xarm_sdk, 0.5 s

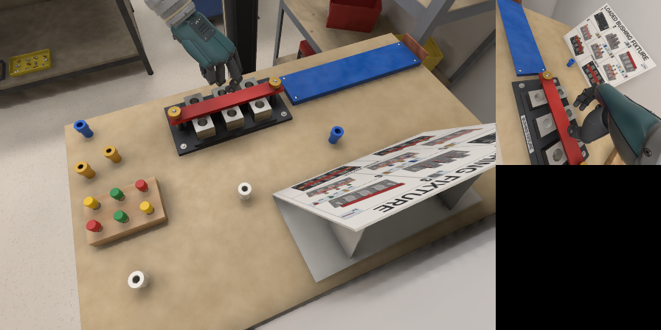R 513 -277 981, 1 -1 -100, 78 63 0, 38, tips 15 20 125, 24 73 125, 6 74 125, -10 41 66, -22 39 60. Base. Camera 920 -376 1386, -43 17 -89, 37 93 0
arm.set_servo_cartesian([512.8, -277.5, 981.4, 180.0, 0.6, 128.7])
arm.set_gripper_position(337)
arm.move_thumb(14.9, 20.5, 124.8)
arm.move_index(23.6, 73.4, 125.4)
arm.move_middle(5.9, 73.7, 125.5)
arm.move_ring(-9.6, 40.7, 66.3)
arm.move_little(-21.7, 38.7, 59.7)
base.move(0.0, 0.0, 0.0)

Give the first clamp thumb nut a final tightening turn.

arm.set_servo_cartesian([513.5, -228.6, 980.5, 180.0, 0.5, 166.8])
arm.set_gripper_position(338)
arm.move_thumb(15.0, 19.9, 124.3)
arm.move_index(23.9, 73.8, 125.3)
arm.move_middle(5.9, 72.9, 125.4)
arm.move_ring(-9.6, 40.7, 66.5)
arm.move_little(-21.6, 38.6, 59.7)
base.move(0.1, -0.2, 0.0)
